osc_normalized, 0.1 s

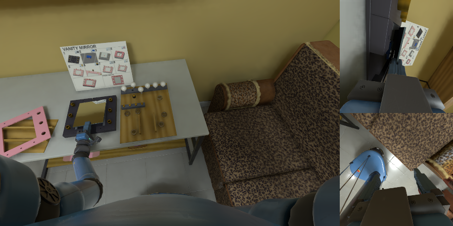R 32 -511 117, 0 0 -100, -40 -92 0, 94. L 531 516 56, 97 20 -11, 10 7 99, 4. Base. Camera 101 4 884, 54 2 -84, 5 -100 0

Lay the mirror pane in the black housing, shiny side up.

[0.000, 0.000, 0.000, 0.000, 0.000, 0.000, -1.00, 0.004, 0.006, -0.005, 0.014, 0.001, 0.000, 1.00, 0.000, 0.000, 0.000]
